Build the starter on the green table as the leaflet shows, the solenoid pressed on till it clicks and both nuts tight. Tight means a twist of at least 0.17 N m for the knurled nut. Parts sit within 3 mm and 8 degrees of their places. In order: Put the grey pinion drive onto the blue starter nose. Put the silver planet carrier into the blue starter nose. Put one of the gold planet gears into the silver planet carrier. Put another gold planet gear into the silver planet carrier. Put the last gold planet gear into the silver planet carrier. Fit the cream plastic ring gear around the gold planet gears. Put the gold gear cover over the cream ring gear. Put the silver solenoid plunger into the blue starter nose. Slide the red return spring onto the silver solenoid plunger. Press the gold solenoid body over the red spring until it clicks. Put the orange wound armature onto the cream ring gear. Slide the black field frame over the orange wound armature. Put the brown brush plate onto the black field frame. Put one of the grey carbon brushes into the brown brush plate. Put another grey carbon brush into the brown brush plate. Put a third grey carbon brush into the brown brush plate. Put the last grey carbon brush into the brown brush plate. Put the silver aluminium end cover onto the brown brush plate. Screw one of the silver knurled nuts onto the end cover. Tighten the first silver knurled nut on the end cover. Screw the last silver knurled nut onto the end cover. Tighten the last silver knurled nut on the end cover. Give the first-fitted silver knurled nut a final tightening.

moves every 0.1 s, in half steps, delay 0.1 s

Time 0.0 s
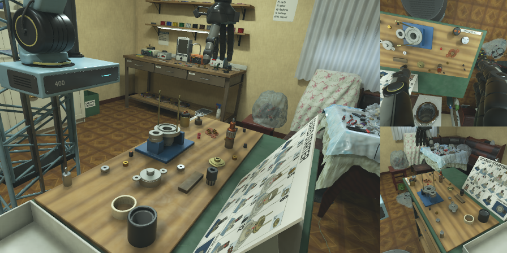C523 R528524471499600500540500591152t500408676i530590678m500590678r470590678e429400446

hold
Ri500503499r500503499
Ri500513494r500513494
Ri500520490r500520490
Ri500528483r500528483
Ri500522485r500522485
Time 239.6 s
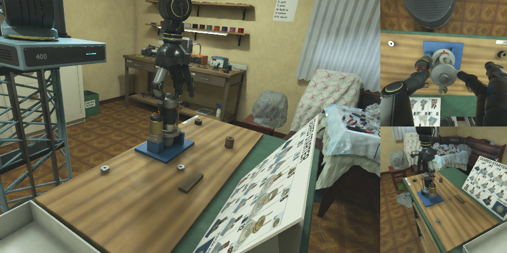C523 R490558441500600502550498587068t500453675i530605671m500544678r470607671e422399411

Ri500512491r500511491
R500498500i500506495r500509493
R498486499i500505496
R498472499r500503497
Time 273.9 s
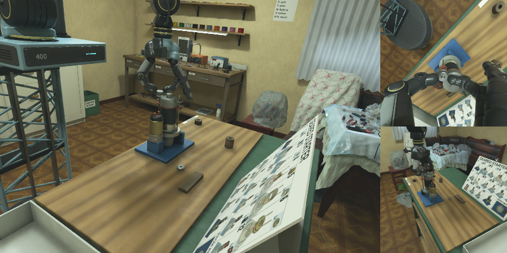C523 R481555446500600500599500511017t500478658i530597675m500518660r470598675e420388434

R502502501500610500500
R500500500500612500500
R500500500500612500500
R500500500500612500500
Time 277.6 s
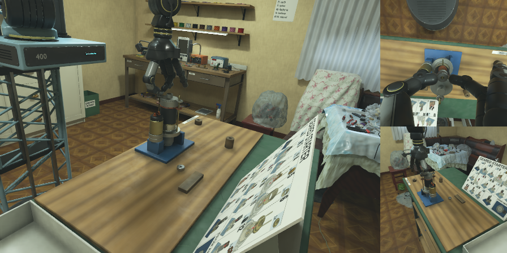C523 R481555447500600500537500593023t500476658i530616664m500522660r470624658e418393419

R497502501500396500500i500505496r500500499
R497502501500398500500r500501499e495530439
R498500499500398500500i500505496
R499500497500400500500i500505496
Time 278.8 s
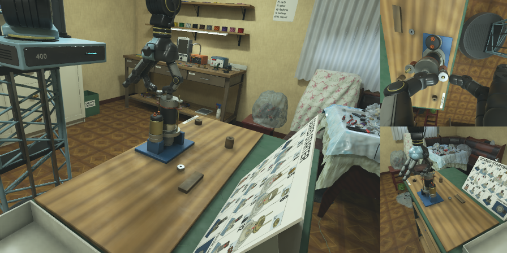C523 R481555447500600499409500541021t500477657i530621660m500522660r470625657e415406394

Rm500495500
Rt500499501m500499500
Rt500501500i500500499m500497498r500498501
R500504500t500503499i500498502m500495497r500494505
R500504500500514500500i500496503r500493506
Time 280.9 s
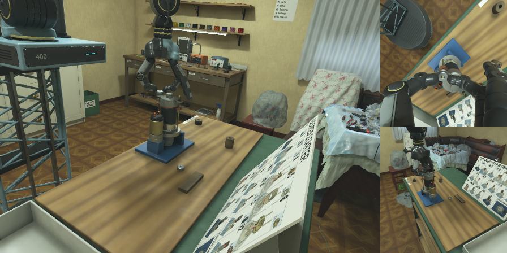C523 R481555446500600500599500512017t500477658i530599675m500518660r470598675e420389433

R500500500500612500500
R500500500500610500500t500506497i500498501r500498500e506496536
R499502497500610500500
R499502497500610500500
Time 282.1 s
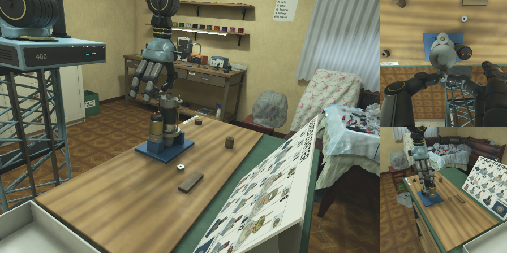C523 R481555446500600500439500421016t500478658i530596676m500518660r470594676e423386458

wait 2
Rt500503499m500496499
Rt500501500m500499500
Rt500499500m500501500
hold
Rt500498500m500502500
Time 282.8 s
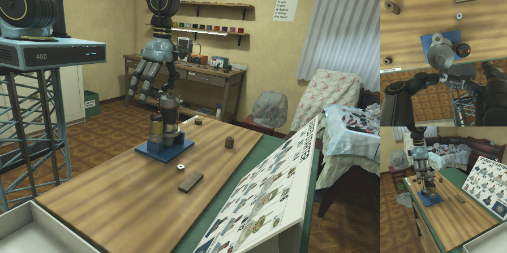C523 R481555446500600500434500425017t500478658i530596676m500518660r470594676e423386459

Rt500498500m500502500
Rt500496500i500502499m500505500r500502499
Rt500497500i500514492r500514493
Ri500520488r500520489
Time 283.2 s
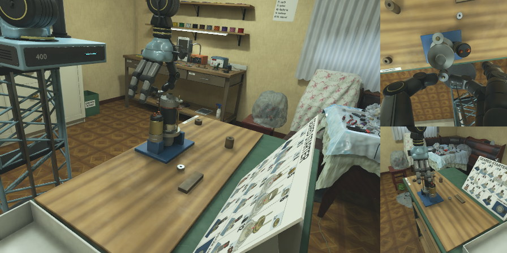C523 R481555446500600500435500424023t500475658i530597676m500522660r470595675e423386459

Ri500520487r500517490
Ri500515489r500514490
Ri500510492r500511492
R500492500500498500500r500509494
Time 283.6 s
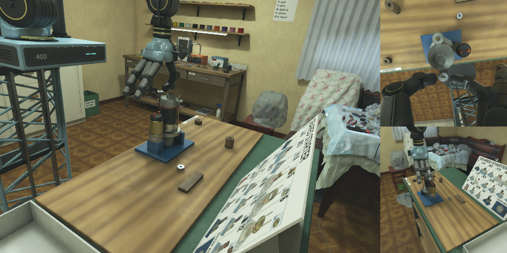C523 R481555446500600500435500424026t500474658i530620661m500524660r470616663e423386459

R501472498500490500500i500503497r500506495
R504458493500472500500
R510458480500446500500i500501499r500502498
R517472468500426500500r500505496
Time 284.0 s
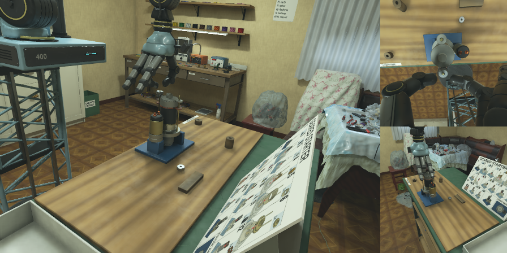C523 R481549445500600500445500416027t500474658i530624658m500524660r470621660e419384459

R525486459500416500500e499502455
R529500456500414500500r500502498e512510449
R529510452499414502500e521516445
R533518450500414500500
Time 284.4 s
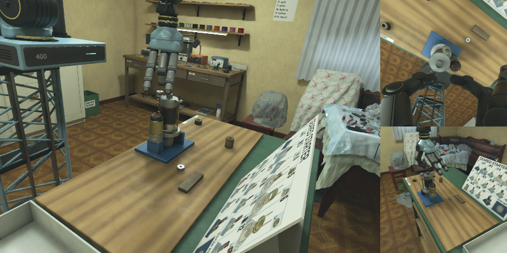C523 R486547437500600500502500400027t500474658i530625657m500524660r470625657e418384451

R532526447500414500500
R532532447500414500500
R532538447498414499500
R532546447498414499500
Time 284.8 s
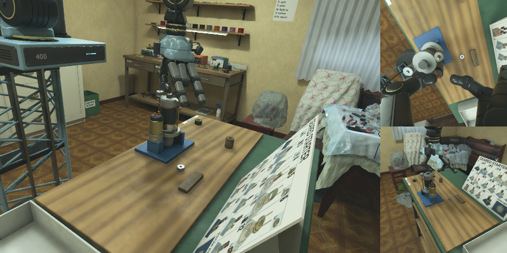C523 R493553426499600500560501420027t500474658i530625657m500524660r470624657e424390438

R530554446500414500500
R532564447500414500500
R530574450501414498500
R528588454499414497500
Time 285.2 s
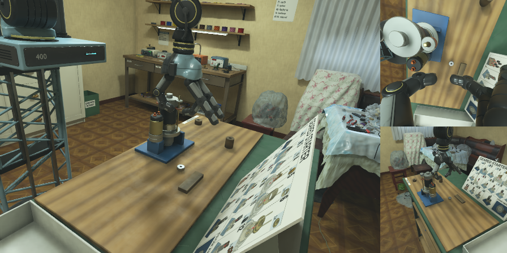C523 R500565416499600500596501471027t500474658i530625657m500524660r470624657e432399423

R526602457498414499500e548584417
R522610464498422499500e550588425
R514604476500440500500
R507584488499458497500
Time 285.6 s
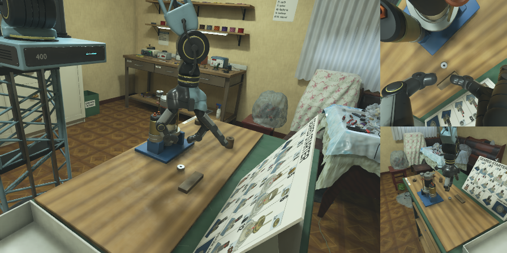C523 R505585407499600500596501528027t500474658i530625657m500524660r470624657e442416406

R504556498499476497500
R500532500499488497500
R498516499498494499500
R501508498
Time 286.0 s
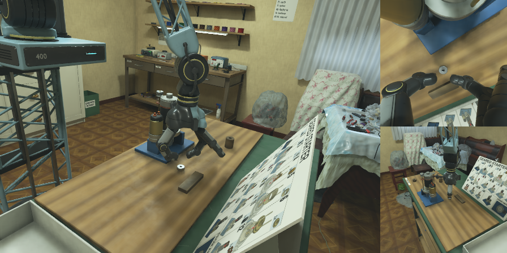C523 R505596406500600501590500543027t500474658i530625657m500524660r470624657e448426401

R500504500
hold
hold
hold
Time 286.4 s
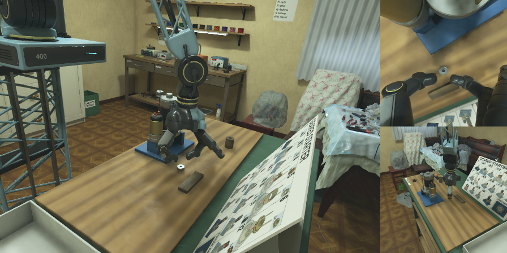C523 R505597406500600500590500544027t500474658i530625657m500524660r470624657e449427401

hold
R500516500
R499532502
R501536503
R501526503
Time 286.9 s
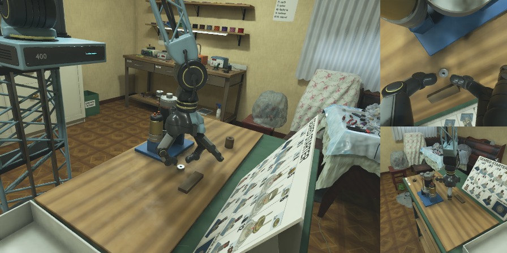C523 R505602407500600500590500544027t500474658i530625657m500524660r470624657e452430402

R500516500
R498512499
hold
hold
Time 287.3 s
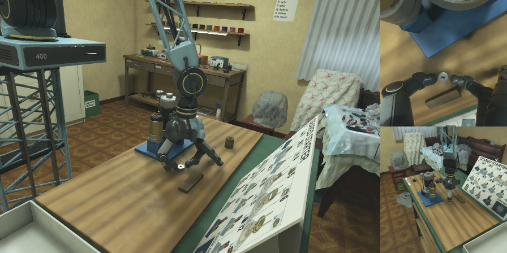C523 R505605407500600500590500544027t500474658i530625657m500524660r470624657e453432402

hold
Rt500504500m500496500
Rt500505500m500495500
Rm500495500
Rt500504500m500495500
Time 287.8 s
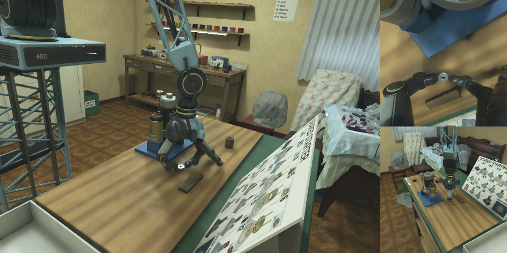C523 R505605407500600500590500544022t500476658i530625657m500521660r470624657e453432402

Rt500499500m500499500
Rt500500499i500498502m500496498r500498502
Rt500501498i500494505m500495497r500494505
Rt500503498i500493506m500494497r500493506
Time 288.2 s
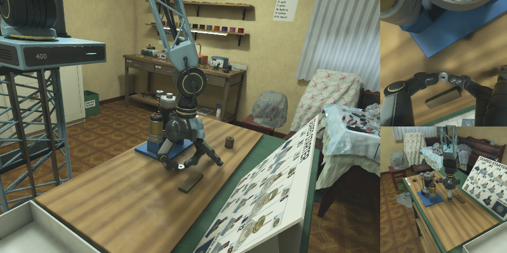C523 R505604407500600500590500544018t500477658i530624658m500519660r470624658e453432402

Ri500494505r500494505
Rt500503499i500493505m500496499r500493505
hold
Ri500495503r500495503
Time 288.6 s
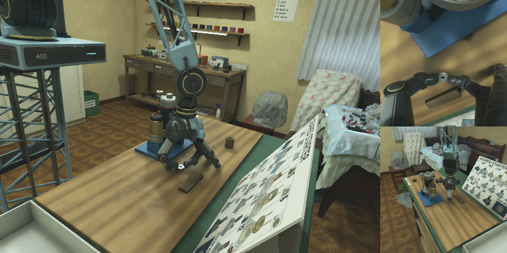C523 R505604407500600500590500544017t500477657i530615665m500518660r470615665e453432402

Ri500495503r500495503
R500500500
R500498500i500496502r500497502
R500496500
R500494500
R500484500500498500500t500504499i500498502m500494498r500497502
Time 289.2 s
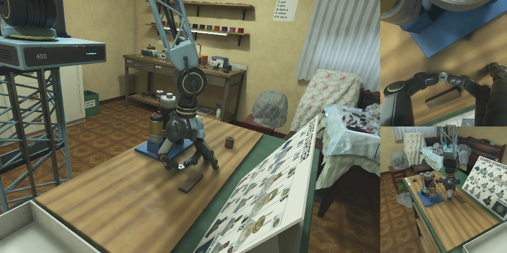C523 R505604407500600500590500544017t500477658i530608669m500518660r470609669e453431402

R499470502500496500500t500505498i500496503m500494497r500495503
R499448502500492500500i500495503m500493497r500493504
R498424503500484500500t500506497i500492504m500492496r500493504
R498402511500474500500i500493504r500493504
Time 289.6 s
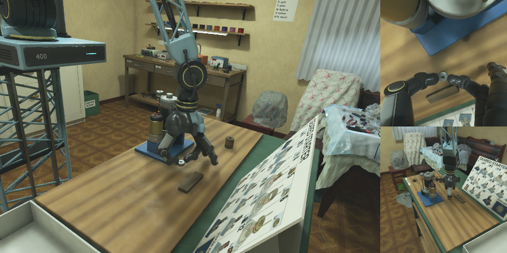C523 R505596407500600500588500548017t500478658i530603672m500518660r470603672e447424402

R495384520502462501500i500494503r500494503
R493376531502450501500
R491376539501440503500i500497501r500497501e419438498
R490382548499432502500e425444501
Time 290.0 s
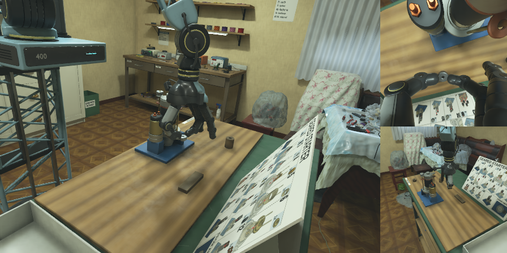C523 R504576411500600500574500568017t500478658i530597675m500518660r470597675e436413402

R488390556501424503500
R486402562502420501500
R485420563502418501500
R487440560501418503500
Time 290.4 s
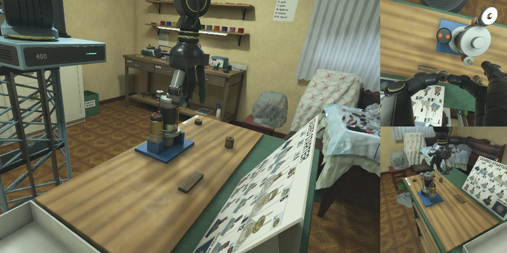C523 R502553421500600500530500595017t500478658i530595676m500518660r470595676e421402403

R489458557501420503500
R492480549501428503500
R492500537502442501500e503516476
R496514523502460501500e508520475
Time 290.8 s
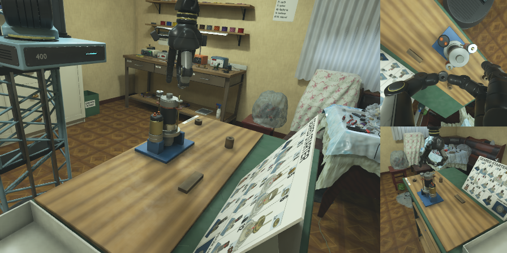C523 R499544433500600499475500597017t500478658i530595676m500518660r470595676e416400403

R498518511500474500500e509518482
R499516506500486500500e509512489
R499510502500492500500e506508494
R500506500
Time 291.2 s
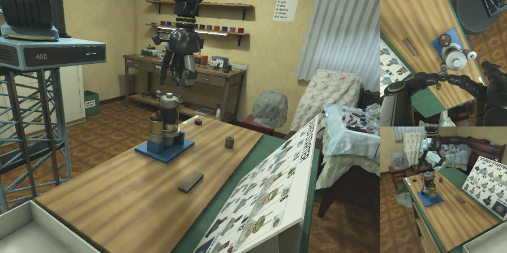C523 R499547436500600500454500589017t500478658i530595676m500518660r470595676e418403399

hold
hold
hold
R498500499
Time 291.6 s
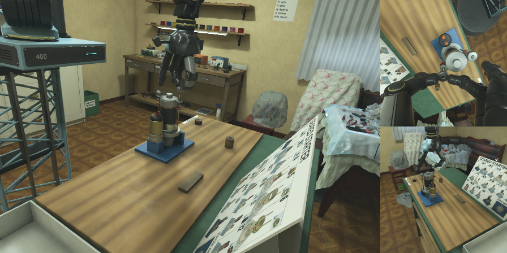C523 R499548436500600500453500588017t500478658i530595676m500518660r470595676e418404399

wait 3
R499514502
R499530502
R499534502
R500526500
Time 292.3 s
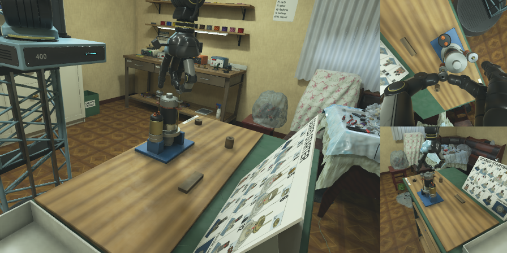C523 R498551436500600500453500588017t500478658i530595676m500518660r470595676e420405398

R500516500
R500510500
hold
hold
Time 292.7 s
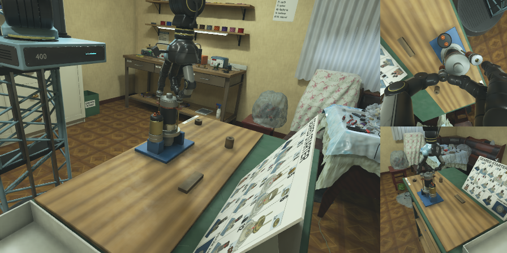C523 R498554436500600500453500588016t500478658i530595676m500518660r470595676e422407398

R500504500500540500500
R500504500501580498500
R502504501500602500500
R500504500500604500500
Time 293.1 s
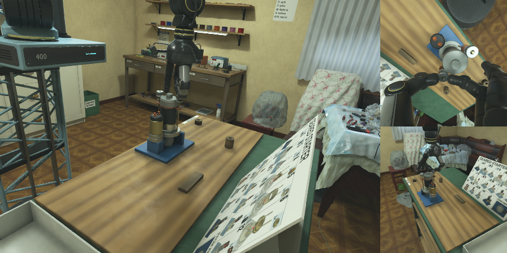C523 R498554436500600500487500599016t500478657i530595676m500518659r470595676e423404402

R501504498500604500500e511478548
R501502498501606498500
R501502498501608498500
R501502498500608500500
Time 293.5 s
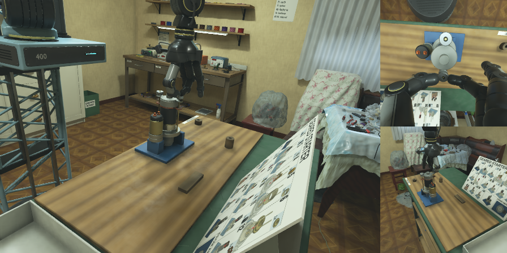C523 R498554436500600500557500582016t500479657i530595676m500518659r470595676e425399413

R501502498500608500500
R501502498500608500500
R499502497500608500500
R498502499500610500500
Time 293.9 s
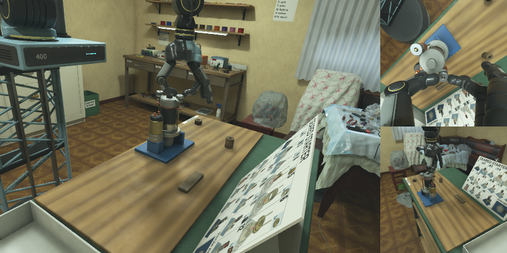C523 R499554436500600500598500519016t500479657i530595676m500518660r470595676e427395424

R498502499501610498500
R498502499501608498500e509492540
R498502499500608500500
R498502499500608500500
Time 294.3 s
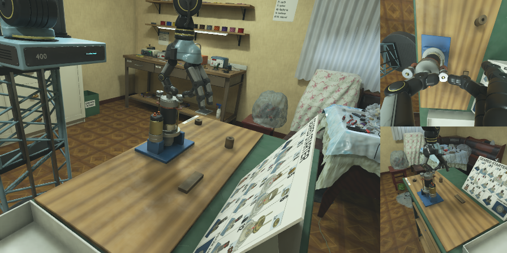C523 R499555436500600500584500446016t500479657i530595676m500518660r470595676e428393434

R498502499500608500500
R497502501500608500500
R497502501500608500500
R497502501500608500500
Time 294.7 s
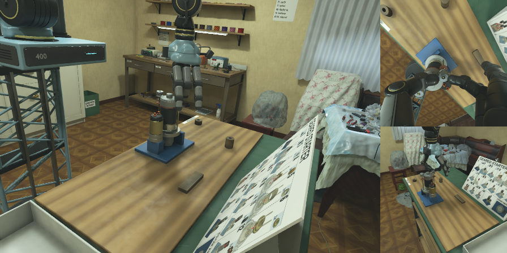C523 R499555436500600500523500403016t500479657i530595676m500518660r470595676e431392443

R497502501500608500500e508500537
R497502501500608500500
R496502502500608500500
R498502503500608500500
